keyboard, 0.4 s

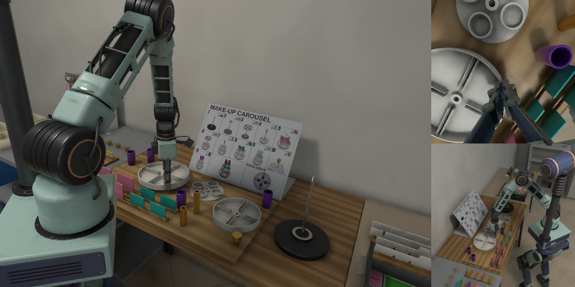R -149 589 950, 1 100 -1, 26 -1 -97, 1. Base. Camera 639, 2 40 91, 100 -5 0

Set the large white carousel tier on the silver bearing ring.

> d61 r48 s25 x1
